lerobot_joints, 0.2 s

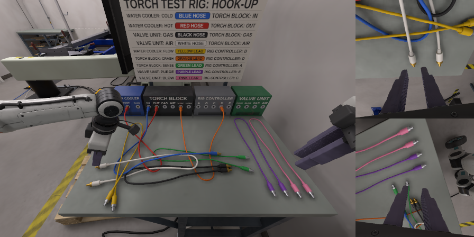R joints 125 88 -105 126 107 -95 -18, 339 -341 181, 11 17 -98, -85 53 0, 27. L joints 91 41 -99 105 81 -108 161, 429 284 67, -6 45 -89, -99 -13 0, 27. Torso joints 372. Base. Head -2 41. Camera 155 -2 489, 76 -2 -65, -3 -100 0
{"right_j1.pos": 125.3, "right_j2.pos": 88.5, "right_j3.pos": -104.7, "right_j4.pos": 125.9, "right_j5.pos": 106.6, "right_j6.pos": -95.0, "right_j7.pos": -17.9, "right_grip.pos": 21, "left_j1.pos": 91.4, "left_j2.pos": 40.6, "left_j3.pos": -98.8, "left_j4.pos": 104.9, "left_j5.pos": 80.7, "left_j6.pos": -107.7, "left_j7.pos": 161.2, "left_grip.pos": 21, "t1.pos": 371.6, "forward.pos": 0.0, "left.pos": 0.0, "turn_left.pos": 0.0, "pan.pos": -1.6, "tilt.pos": 40.7}

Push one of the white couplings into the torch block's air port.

{"right_j1.pos": 125.3, "right_j2.pos": 88.4, "right_j3.pos": -104.7, "right_j4.pos": 125.8, "right_j5.pos": 106.6, "right_j6.pos": -95.0, "right_j7.pos": -17.9, "right_grip.pos": 21, "left_j1.pos": 88.9, "left_j2.pos": 40.2, "left_j3.pos": -99.8, "left_j4.pos": 103.8, "left_j5.pos": 78.2, "left_j6.pos": -105.5, "left_j7.pos": 161.2, "left_grip.pos": 21, "t1.pos": 371.6, "forward.pos": 0.0, "left.pos": 0.0, "turn_left.pos": 0.0, "pan.pos": -1.5, "tilt.pos": 40.7}
